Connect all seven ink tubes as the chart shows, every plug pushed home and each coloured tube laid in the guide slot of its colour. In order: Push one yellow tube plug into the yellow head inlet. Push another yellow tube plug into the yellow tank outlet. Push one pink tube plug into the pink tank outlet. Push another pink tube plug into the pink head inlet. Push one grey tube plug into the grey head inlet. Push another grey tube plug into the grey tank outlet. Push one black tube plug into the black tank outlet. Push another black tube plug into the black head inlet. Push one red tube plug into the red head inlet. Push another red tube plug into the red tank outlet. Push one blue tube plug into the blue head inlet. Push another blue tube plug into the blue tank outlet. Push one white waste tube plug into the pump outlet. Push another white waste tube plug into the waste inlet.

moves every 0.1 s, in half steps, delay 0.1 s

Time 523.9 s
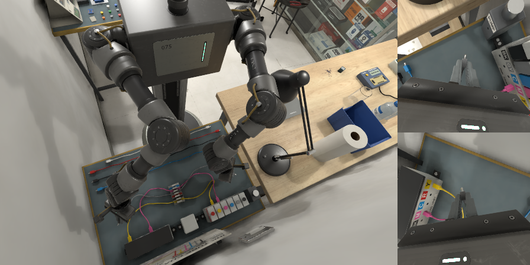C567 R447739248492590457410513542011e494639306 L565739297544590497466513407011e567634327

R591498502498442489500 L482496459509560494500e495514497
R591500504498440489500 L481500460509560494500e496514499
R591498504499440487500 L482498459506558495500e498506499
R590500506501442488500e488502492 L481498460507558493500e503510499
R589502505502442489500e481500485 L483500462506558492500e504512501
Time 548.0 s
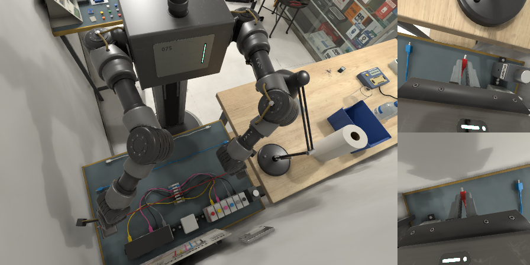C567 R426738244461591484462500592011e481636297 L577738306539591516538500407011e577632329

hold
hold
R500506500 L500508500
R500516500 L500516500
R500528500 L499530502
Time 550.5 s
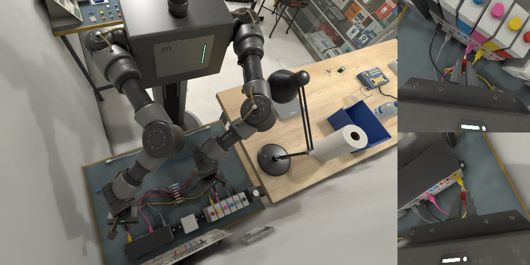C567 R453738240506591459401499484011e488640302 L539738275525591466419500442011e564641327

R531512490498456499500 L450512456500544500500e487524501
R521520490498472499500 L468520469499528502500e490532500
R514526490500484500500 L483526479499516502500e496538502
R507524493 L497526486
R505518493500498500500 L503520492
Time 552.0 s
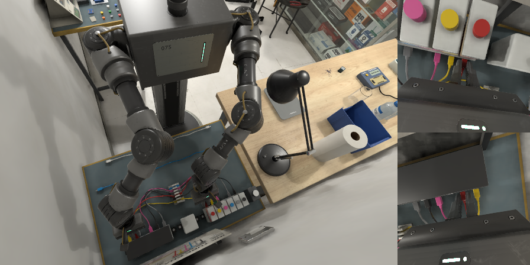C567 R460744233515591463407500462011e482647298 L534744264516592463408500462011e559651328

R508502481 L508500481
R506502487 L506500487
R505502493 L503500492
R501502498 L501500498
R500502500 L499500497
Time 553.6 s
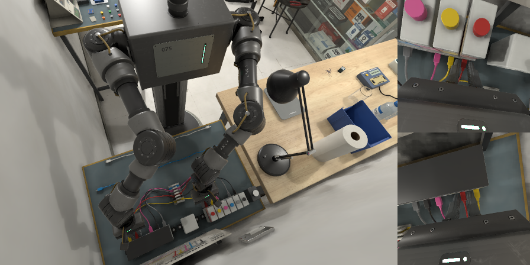C567 R460744233516591461408500462019e483647299 L534744264516590461408500462019e560651328

R498482506 L500482507
R489470519500508500500 L501472523502492501500
R479464534500518500507 L505464542502482501507
R467462552500532500500e534458518 L510466570500466500500
R454470563500546500500 L520470591500454500500
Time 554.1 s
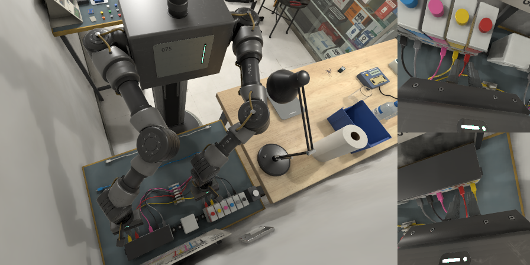C567 R456738239511591459404500472020e487641301 L535738271520591463412500452023e564646327

R447478570500556500500 L523480605500444500500e504472498
R443488572500560500500 L526488607501440498500e488460497
R444498571500560500500e525480520 L531498606501438498500e478458497
R444508568500562500500e514476512 L533506605503436499500e476464496
R446512565502562501500e505476506 L535512604503436499500e479470498
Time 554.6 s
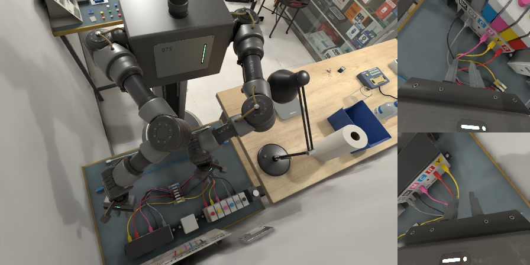C567 R443735256492590458402500521026e494634306 L541735296535591476445499416026e563638327

R448516566502562501500e504486505 L535516601503436499500e484478499
R449514564501564503500e505494503 L536516603503436499500e496490502
R448514566499564502500 L536516603503436499500e510494500
R447514563500562500500 L536516603503436499500e519500501
R446514565500562500500 L534516603501434498500e527510499
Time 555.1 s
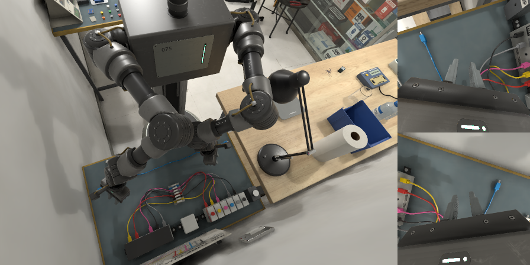C567 R430739271472591468426500567026e495633306 L549739320542591497494499400026e564635327

R448516561502560501500 L531516599501438498500e527504499
R452512557502556501500 L532514592503442499500e535504502
R464512546500544500500 L525512573503454499500e533506501
R474506531500530500500 L517508550502468501500
R489504516500516500500 L506504526502484501500
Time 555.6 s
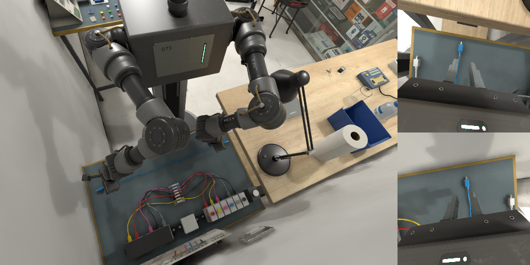C567 R420742283462591482459500591026e492636304 L556742339540591515536500407026e571637328

hold
R499500502
L500500500
hold
R498504499 L504504501
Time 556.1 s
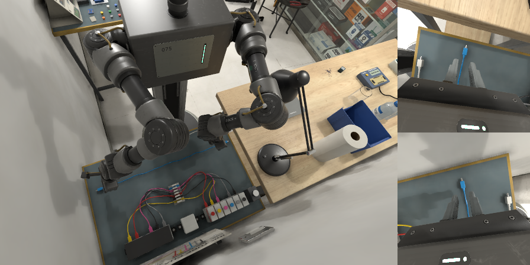C567 R420742284461591483461500592026e492636304 L556742340539591516538500407026e572637328

R492510497 L509510504
R483520493 L519520508
R472530488 L528530512
R470538487 L528536512
R475538490 L525538510
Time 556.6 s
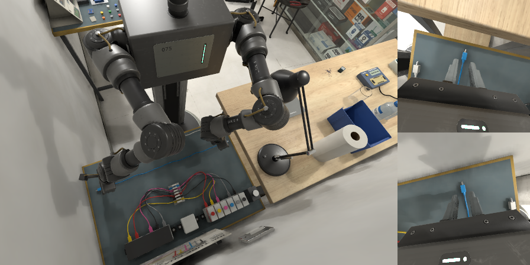C567 R415748282461591484461500592026e487641301 L561748342539591517538501407026e576642328

R485532494 L517532507
R491522496 L511524505
R496512499 L505512503498500499500
R498504499
hold
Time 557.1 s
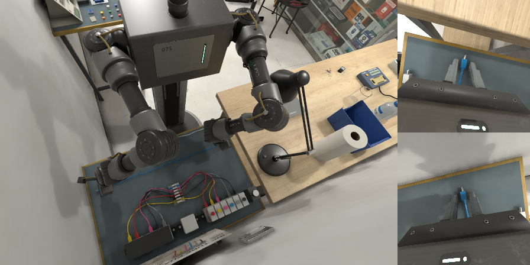C567 R413753281461591484461500592026e485646300 L563753343539591516538500407026e577646329

L500500500
R500500500502502501474 L500500500500500500474
hold
R502500501500500500500 L500500500
hold
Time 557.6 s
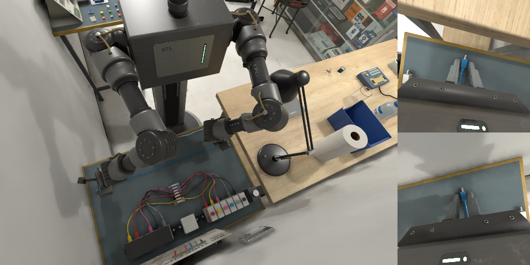C567 R413753281461591484462499592012e485646300 L563753343539591516538500407013e577646329

hold
hold
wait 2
R500490500 L500492500
R500480500 L500480500
R498462499 L502462501
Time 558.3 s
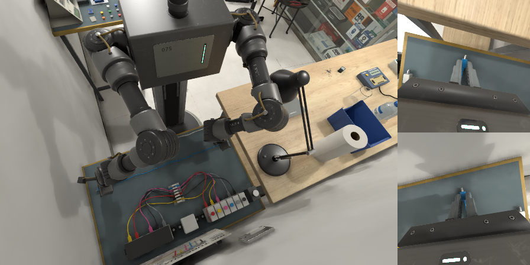C567 R413751281461591484462500592011e485645300 L563751343539591516538500407011e577645329

R499452497 L502450501
R502448489 L505448489
R507454476 L509454477
R513466456 L518468456e509458501
R521480434 L521480437
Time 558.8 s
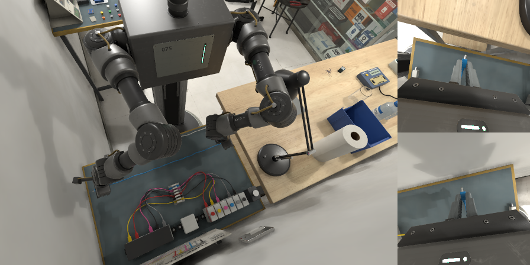C567 R414741278461591484461500592011e486637300 L564741340539591516538500407011e579637329

R526490423 L527490422
R527496419 L528494420
R527494419e488492492 L528494420
R525494425e481496489 L526494426
R520494443e484498491 L520496443
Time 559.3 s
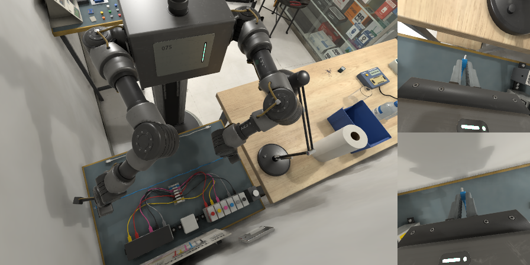C567 R420739258461591484462499592011e484633298 L571738320539591517538500408011e580631329

R512496462e493500495 L514496461
R506496480e497500498 L508496481
Re497498498
hold
R500500500
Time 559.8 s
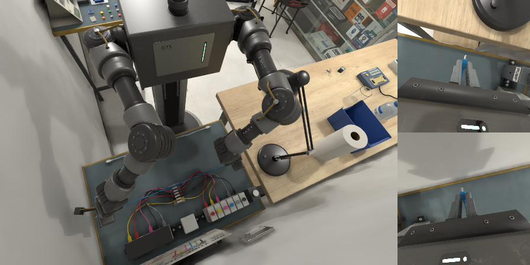C567 R422738253461591484461500592011e482633298 L573738315539591516538500407011e580631329

hold
L500500500
hold
R499500502 L500502500
R499506502 L500508500
R500516500 L500516500
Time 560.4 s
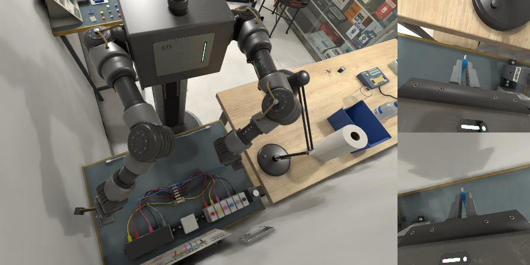C567 R422738253461591484461500592011e482633298 L573738315539591516538500407011e579631329

R500528500 L500528500
R500538500 L500538500
R500544500 L500544500
R502542501499498502500 L497542501
R506530502499494502500 L494530498500504500500
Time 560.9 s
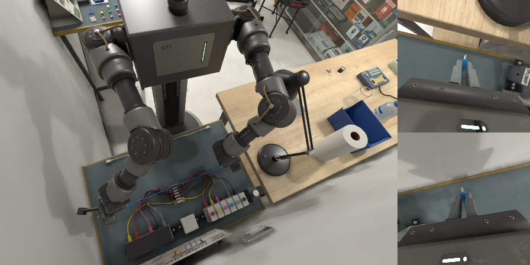C567 R422746253461591484462499592011e481640297 L573746315539590516538500408011e578639329

R511516505500490500500 L489514495500510500500
R520498506499482497500 L483498493500520500500
R524482507501474496500 L477482487502528501500
R532468503505462493500 L475468480506538502500e483478496
R534462499507454493500 L476462474509546501500e483476496
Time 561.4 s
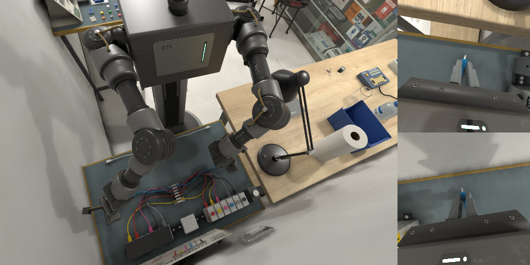C567 R426747254465591479449500586011e485640299 L569747313541591511524501403011e574638328

R541462497508446491500 L475462469512552501500e477470494
R544464492507444493500 L474464463512556501500
R550476488503442495500 L473476455510558500500
R553486483501442498500 L473484450511558498500e471494497
R558494479497442501500 L474494446509558497500e475510497
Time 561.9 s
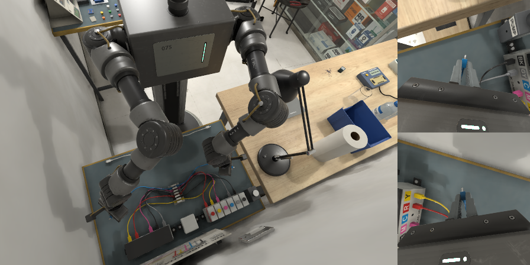C567 R435740252479594472419500558011e488634301 L564740306543590502484510402011e568633327

R559498477497442501500 L474498443509558497500e482520498
R561500479494440501500 L475498441508560496500e487522498
R559500477494442501500 L475498441507560493500e483520500
R559498477494442501500 L474498443507560493500e482520498
R558498479496442499500 L474498443506558492500e490522500
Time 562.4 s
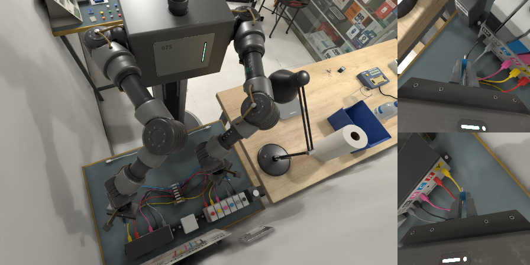C567 R451739246496592462400499508011e492636304 L557739290544589486436520425011e562637327

R558500479494442498500 L475500444506556492500e499526502
R555502480494446498500 L478502446505554493500e500524500
R544510482497458498500 L485510458503544495500e500518500
R532516485498472499500 L494516469501530496500e502520501
R518524488498484499500 L502522482499516497500e506530502
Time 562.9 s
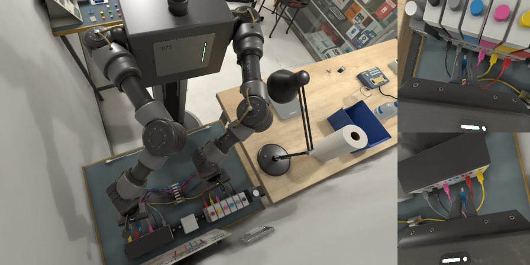C567 R463740242514591461406499466011e490639302 L552740278540587472413527459011e561643327

R508524491 L507524490e508530503
R503520492 L509520494
R503510492 L507514493
R504506491 L506506492
R504502491 L505500489e500510500
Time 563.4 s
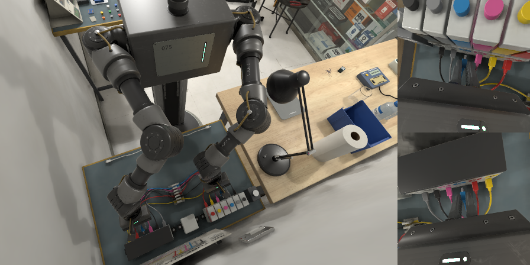C567 R465744239516591461408499462011e488643302 L554744276539587470411527463011e562647328

R505500486 L505498486e502512501
R508498481 L508500481e503514502
R509498480 L509500480
R511502474 L513500475
R510502471 L512500472
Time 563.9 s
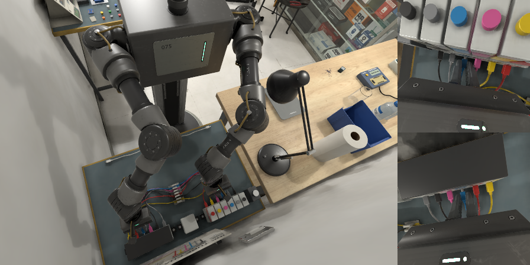C567 R466744237515591462408500462011e487643301 L554744273539588471411527463011e562650328

R511502469 L513500470
R509502472 L511500474
hold
R508502481 L510500482
R505502489 L506500487
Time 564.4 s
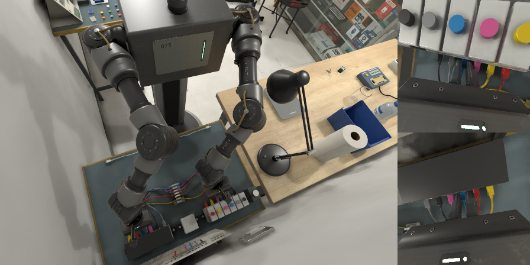C567 R467744236515591462407500462011e486644300 L555744272539588473411528463011e561651328

R502502494 L505500493
R498502499 L501500498
hold
R501502498
hold
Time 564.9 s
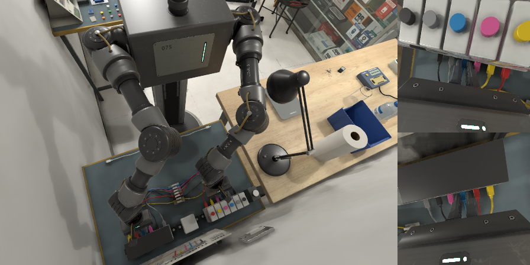C567 R467744236516591461408500462011e487643301 L555744272539587471411527463011e563650328

hold
R501502498500500500510 L503500499500500500510
R501502498500500500508 L503500499500500500508
hold
L501500498
